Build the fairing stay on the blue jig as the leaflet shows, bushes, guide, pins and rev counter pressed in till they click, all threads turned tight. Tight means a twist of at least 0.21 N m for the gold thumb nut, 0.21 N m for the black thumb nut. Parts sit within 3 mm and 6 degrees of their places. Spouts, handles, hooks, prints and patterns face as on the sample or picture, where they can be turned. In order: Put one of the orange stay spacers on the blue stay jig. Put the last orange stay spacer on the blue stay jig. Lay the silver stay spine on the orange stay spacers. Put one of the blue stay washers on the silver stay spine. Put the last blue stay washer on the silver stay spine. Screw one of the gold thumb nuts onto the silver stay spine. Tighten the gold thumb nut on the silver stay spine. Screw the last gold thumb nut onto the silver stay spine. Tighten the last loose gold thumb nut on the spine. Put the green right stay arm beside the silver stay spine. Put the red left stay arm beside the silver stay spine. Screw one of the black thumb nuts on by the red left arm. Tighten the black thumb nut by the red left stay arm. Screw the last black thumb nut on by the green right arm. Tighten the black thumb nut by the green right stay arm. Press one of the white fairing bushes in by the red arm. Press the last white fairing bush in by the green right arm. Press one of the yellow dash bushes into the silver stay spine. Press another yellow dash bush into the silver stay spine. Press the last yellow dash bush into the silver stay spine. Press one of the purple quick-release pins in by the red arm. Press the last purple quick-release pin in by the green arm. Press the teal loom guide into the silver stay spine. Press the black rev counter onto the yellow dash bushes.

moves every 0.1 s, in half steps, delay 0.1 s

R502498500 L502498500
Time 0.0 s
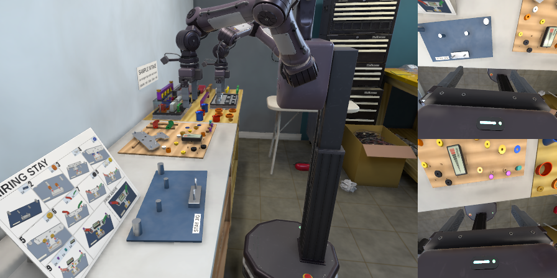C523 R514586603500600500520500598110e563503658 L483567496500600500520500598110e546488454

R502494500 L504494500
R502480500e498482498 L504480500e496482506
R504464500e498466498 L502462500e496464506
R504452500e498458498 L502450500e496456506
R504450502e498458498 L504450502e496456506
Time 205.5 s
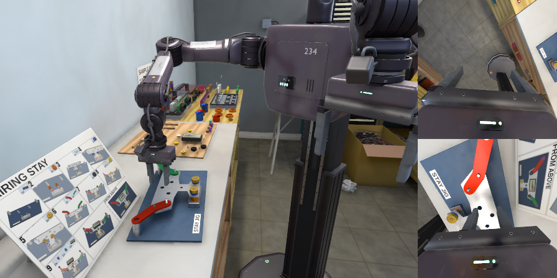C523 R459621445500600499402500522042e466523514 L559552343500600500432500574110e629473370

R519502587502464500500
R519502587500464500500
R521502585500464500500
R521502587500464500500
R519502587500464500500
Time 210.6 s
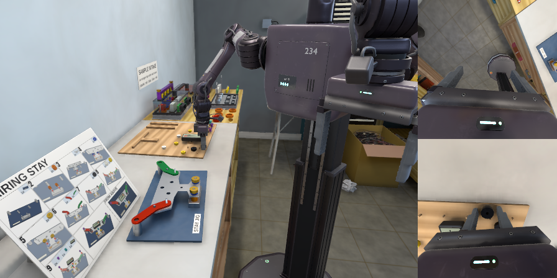C523 R492642560500600500497500400042e533513581 L559552344500600500432500574110e629473369

hold
R502498500500500502469
hold
hold
hold
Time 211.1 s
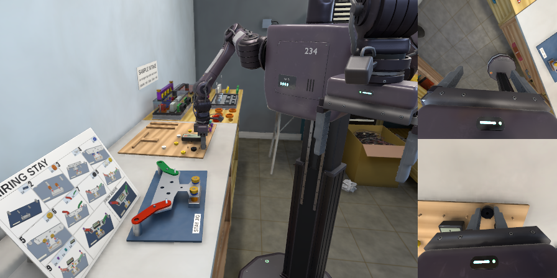C523 R491643560500600500497500400028e533513581 L558552344500600500432500574110e629473369

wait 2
R502482500
R501462496
R494446479500492500500
R485438459500484500500e505482497
R472454432500474498500e472500497
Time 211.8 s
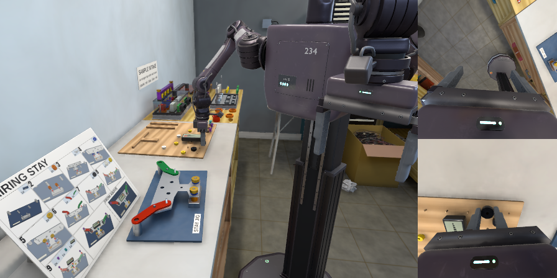C523 R490635559499600500500500400028e535509580 L558552344500600500432500574110e629473369

R459476411500466500500e438516495
R455486400500464500500e419526489
R457488399500464500500e419530487
R466488398500462500500
R469486399500462500500
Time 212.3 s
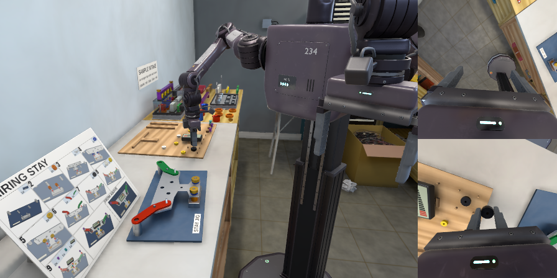C523 R480628535500600500529500404028e520513578 L558552343500600500432500574110e629473369

R478486398500464500500
R482484395500464500500
R485484394500462502500
R489486392500462500500
R491488393498464500500
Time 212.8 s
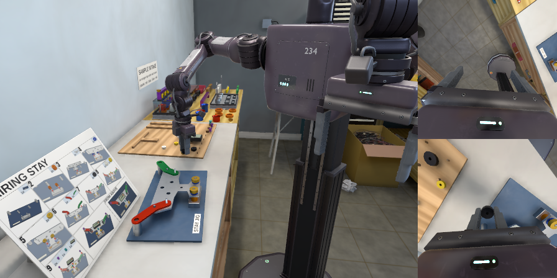C523 R473624506500600500561500421028e497521568 L558552344500600500432500574110e629473369

R493486395498464500500
R493486395500464500500
R491486393500464500500e432520402
R493486393500464502500
R493486393500462502500
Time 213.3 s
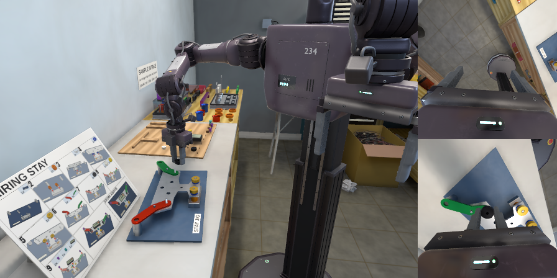C523 R470621477501600500585500447028e477529546 L558552344500600500432500574110e629473369

R495488393500462500500e457496389
R493490393498464500500e464472384
R491498395498464500500e474466384
R489508401500464502500e486480386
R491514413500470502500
